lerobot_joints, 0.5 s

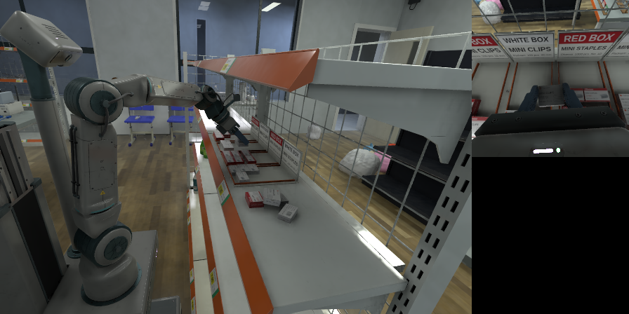R joints -45 0 -6 99 -33 47 50, 517 262 1010, 70 6 -72, 9 -100 1, 49. Torso joints 258. Base. Camera 290 -560 1280, 22 90 -38, 98 -21 5
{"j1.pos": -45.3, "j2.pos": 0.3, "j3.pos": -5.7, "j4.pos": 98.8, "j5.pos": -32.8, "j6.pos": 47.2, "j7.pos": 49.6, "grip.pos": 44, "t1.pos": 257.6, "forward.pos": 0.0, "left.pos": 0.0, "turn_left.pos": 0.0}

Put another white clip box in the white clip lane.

{"j1.pos": -50.6, "j2.pos": 8.1, "j3.pos": -1.2, "j4.pos": 90.7, "j5.pos": -40.2, "j6.pos": 55.3, "j7.pos": 64.8, "grip.pos": 37, "t1.pos": 257.6, "forward.pos": 0.0, "left.pos": 0.1, "turn_left.pos": 0.0}
